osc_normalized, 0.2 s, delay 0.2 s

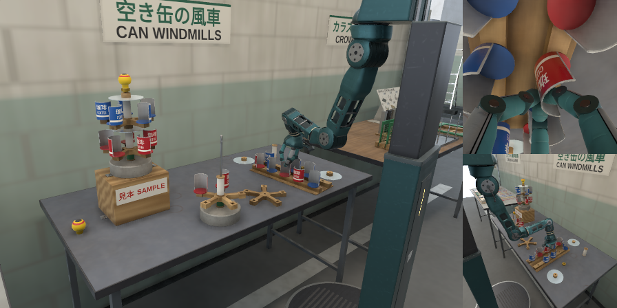R 454 -142 78, 21 16 -96, 37 90 23, 0, tips 0 -7 152, 8 5 153, -6 4 152. Base. Camera -387 1195 643, 63 -71 -32, -74 -67 2

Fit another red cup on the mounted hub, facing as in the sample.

[0.002, 0.006, 0.111, 0.000, 0.000, 0.007, 1.00, 0.000, 0.000, 0.000, 0.000, 0.000, 0.000, 0.000, 0.000, 0.000, 0.000, 0.000, 0.000]
